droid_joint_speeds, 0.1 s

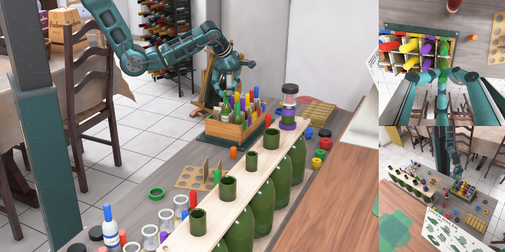R joints 19 16 97 17 -77 156, 511 -115 184, -1 0 -100, -99 -12 1, 11, tips 0 -12 152, 13 7 152, -12 7 151. Torso joints 750. Base. Camera -242 -1294 751, 41 80 -44, 88 -47 -4

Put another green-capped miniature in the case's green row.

[0.01, -0.05, -0.29, 0.04, 0.32, -0.11, 1.00, 0.000, -0.076, 0.046, 0.100, 0.050, 0.080, -0.095, 0.050, 0.075, 0.000, 0.000, 0.000, 0.00]
